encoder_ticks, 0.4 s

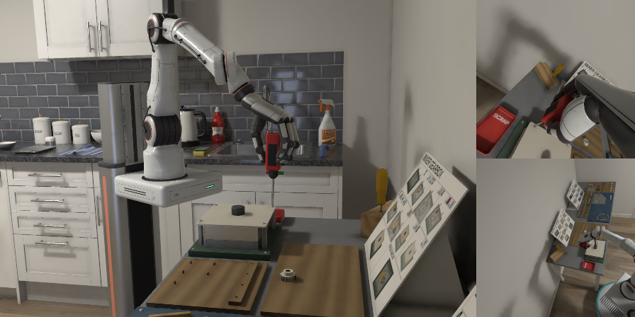R joints 13 2 113 24 49 -80, 593 -20 230, 0 -1 -100, 86 50 -1, 35, tips 22 38 176, 30 95 178, 6 95 178, -17 88 173, -39 91 155. Torso joints 554. Base. Camera 1460 -1108 471, -67 72 -17, 74 68 -2
2201,2076,3337,2324,2607,1140,35,22,38,176,30,95,178,6,95,178,-17,88,173,-39,91,155,554,0,0,2048

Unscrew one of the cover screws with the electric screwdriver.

2203,2082,3349,2344,2593,1119,21,26,76,163,29,72,171,6,82,174,-17,89,173,-39,91,155,553,0,0,2048
